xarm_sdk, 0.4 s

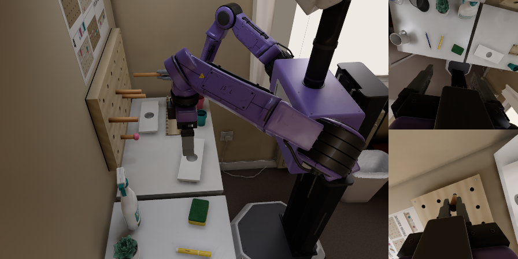R 571 -530 960, 95 -30 -3, 2 17 -98, 18. L 458 185 1188, 0 0 -100, 0 -100 0, 94. Base. Camera 467 749 1723, -4 -74 -67, -100 7 -2
right.set_servo_cartesian([570.7, -530.4, 959.5, -91.9, 9.9, -107.6])
right.set_gripper_position(159)
left.set_servo_cartesian([458.0, 184.6, 1187.5, -180.0, 0.0, 0.1])
left.set_gripper_position(850)
base.move(0.0, 0.0, 0.0)

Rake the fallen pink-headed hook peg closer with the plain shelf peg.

right.set_servo_cartesian([570.7, -530.4, 959.8, -91.9, 9.9, -107.6])
right.set_gripper_position(0)
left.set_servo_cartesian([457.8, 184.7, 1187.5, -180.0, 0.0, 0.1])
base.move(-24.6, 0.0, 0.0)
